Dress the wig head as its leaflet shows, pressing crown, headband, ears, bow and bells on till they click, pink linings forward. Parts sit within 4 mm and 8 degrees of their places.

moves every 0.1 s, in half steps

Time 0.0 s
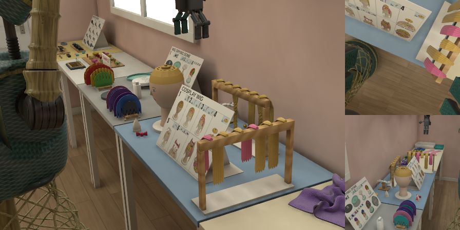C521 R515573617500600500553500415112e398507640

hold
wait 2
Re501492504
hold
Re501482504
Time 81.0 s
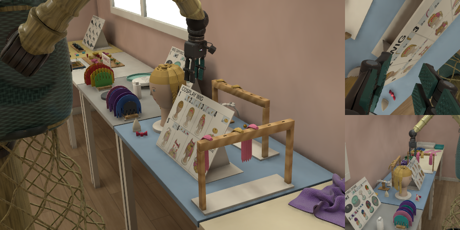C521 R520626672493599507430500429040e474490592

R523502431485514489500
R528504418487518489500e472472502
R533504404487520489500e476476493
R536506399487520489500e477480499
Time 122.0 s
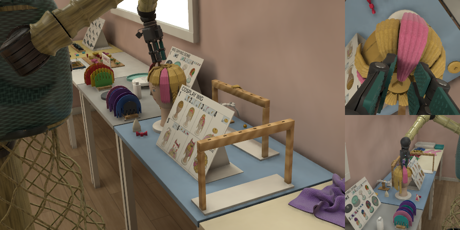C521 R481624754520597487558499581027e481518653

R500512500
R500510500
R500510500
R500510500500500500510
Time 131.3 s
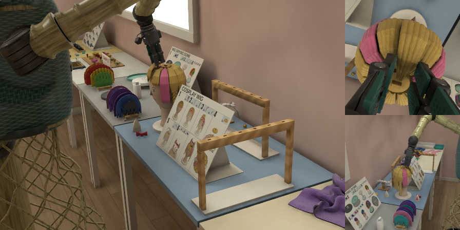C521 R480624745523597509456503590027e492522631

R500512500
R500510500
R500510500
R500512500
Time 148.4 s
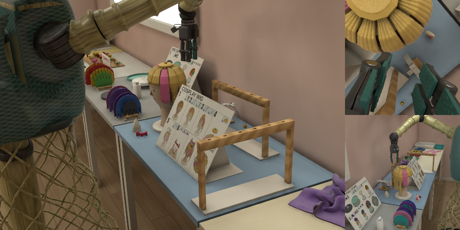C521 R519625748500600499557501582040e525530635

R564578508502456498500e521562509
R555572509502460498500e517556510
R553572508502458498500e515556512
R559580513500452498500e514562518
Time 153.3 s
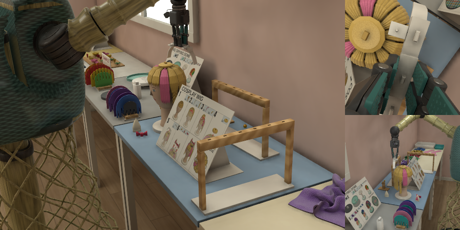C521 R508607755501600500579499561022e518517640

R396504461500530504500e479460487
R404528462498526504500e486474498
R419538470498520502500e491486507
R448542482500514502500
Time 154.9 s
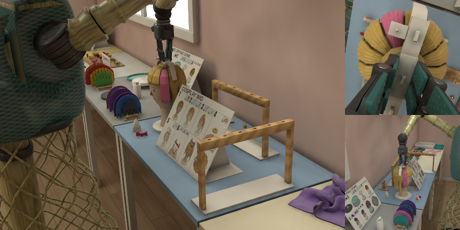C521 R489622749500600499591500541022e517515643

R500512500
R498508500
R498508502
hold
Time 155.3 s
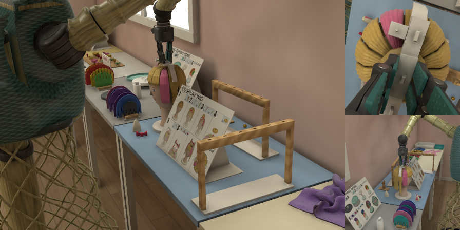C521 R489624749500600499591500541022e517515644

hold
R500498500
hold
R500500500
R500506500
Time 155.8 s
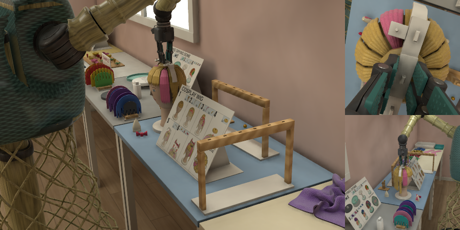C521 R489624749500600499591500541022e517515644

R500512500
R500514500
R500516500
hold
R500516500
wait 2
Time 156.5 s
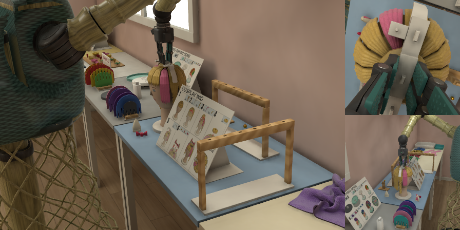C521 R489625749501600500591499541022e517515644

R500518500
R500520500
hold
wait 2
R500508500
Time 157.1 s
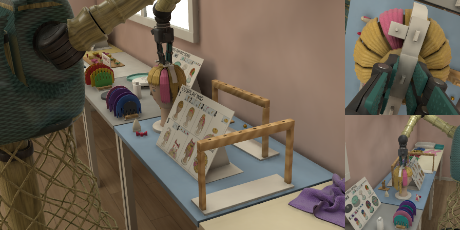C521 R489625749501600500591499541022e517515645

R500498500
R500496500
hold
hold
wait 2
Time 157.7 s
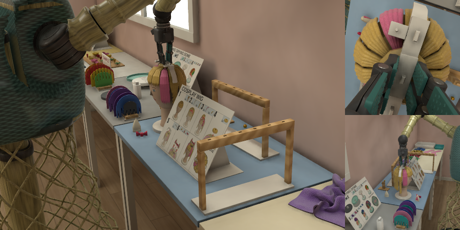C521 R489625749501600500591499541022e516515644

R500498500500500502510
R500496500500500500500
R500482500e501498494
R494466499500502500500e497490490
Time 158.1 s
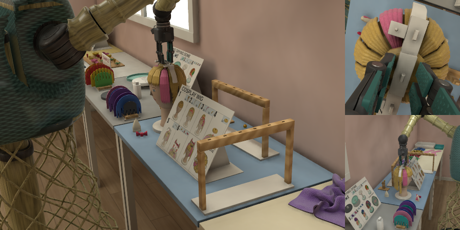C521 R489623749501600500591499541032e516514644

R474462495500510502500e489478491
R451466490500520502508e480466496
R425472485502534500500e469454502
R404482480502546500500e462446512
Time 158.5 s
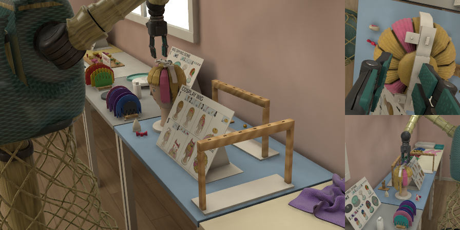C521 R480616747501600501596499527040e512507643

R398508478502552502500e458450527
R404536480502554502500e456458543
R415566484502554502500e456470563
R429582489502550500500e459482576
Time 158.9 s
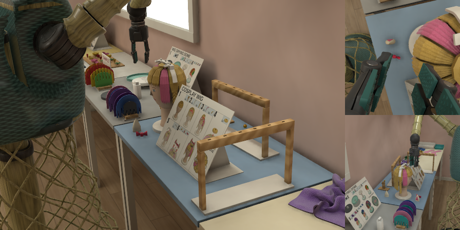C521 R459623742501600503599499487040e502497652

R447580492506544501500
R461572493508538499500
R470576494506540499500e452492577
R472590497504544498500e448506594
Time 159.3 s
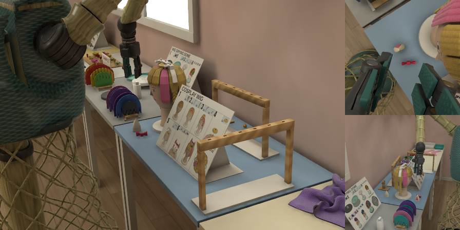C521 R450640741504600506590499457040e492495669

R480608500504550498500e440518612
R488616503502554498500e439532620
R494618503502558498500e448552615
R500618502502558498500e465570603
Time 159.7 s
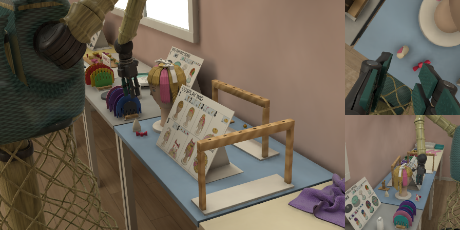C521 R447665742508599506566499425040e480502694

R504612502502556498500e486584585
R504600502502552496500e509590561
R504574502502538496500e535586528
R502548500502522496500e548572504
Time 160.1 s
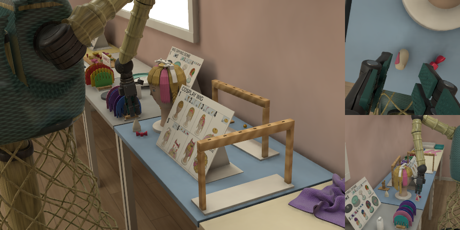C521 R447686742512599504535500406040e482521707

R502522500e535542494
R500508500500502498500e514518498
Re504504498
hold
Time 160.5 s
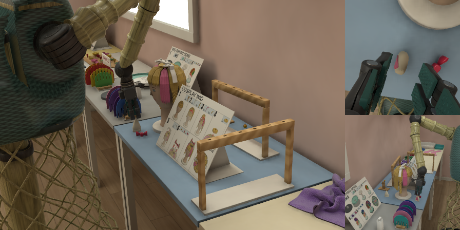C521 R447689742513599504531500405040e486526707

hold
hold
R504518500e525530493
R508538503e546560489
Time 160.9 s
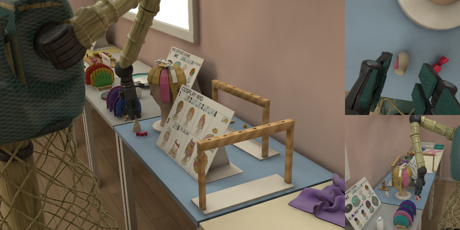C521 R448690742513599504531500405040e489529706

R510552503500502500500e538568499
R506554503e523560507
R500548502e526564499
R498538500e536562486
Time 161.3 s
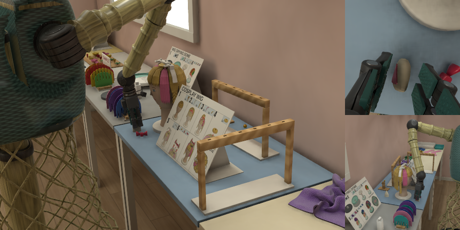C521 R449702743513599504530500405040e496543706

R502524498e528542485
R502510500
hold
R496500502500500500460
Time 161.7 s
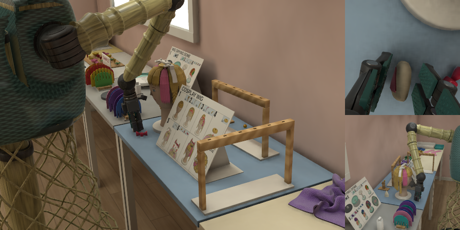C521 R449705743513599504530500405040e499549704

hold
R502500498
hold
hold
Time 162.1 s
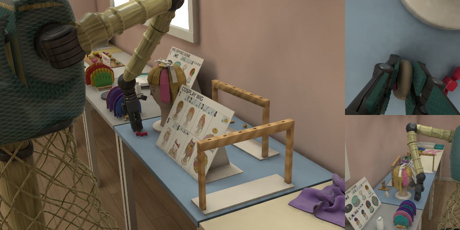C521 R449705743513599504530500405019e499549704

hold
hold
R500476500500498500500
R500446500500492500500
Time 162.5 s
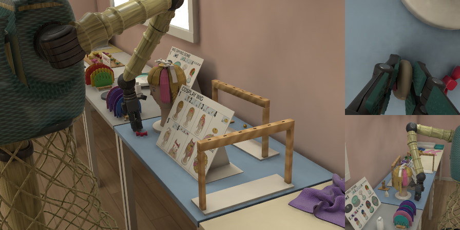C521 R449705743513599504530500405019e499547704

R498416500500472500500
R496394500500452500500
R496380503500442500500
R497374506500440500500e470374448
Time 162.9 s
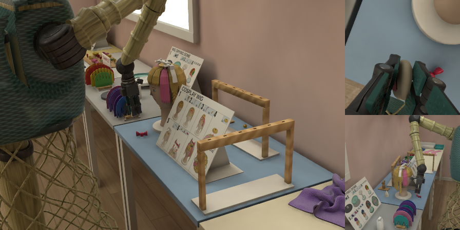C521 R449681743512599508558500419019e494524698

R499374506500442500500e480386433
R503372506500444500500e488396418
R507372509500444500500e504416404
R513372512500444500500e523440392
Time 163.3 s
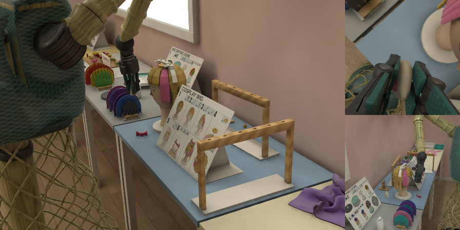C521 R449654744508599512587499450019e491501681

R520376515500448502500e540464388
R528380516500450502500e547486391
R536382520500450500500e553502396
R543384525500448500500e552516406
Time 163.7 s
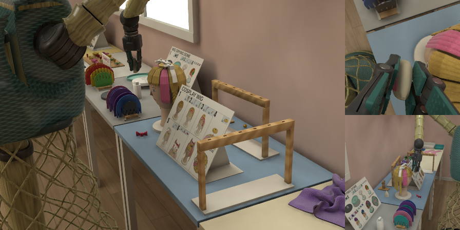C521 R455627748502599514599499486019e500496657

R557398529500446500500e552530420
R572416535500446500500e552544438
R588448541500450500500e551556462
R596480542500456500500e544560483
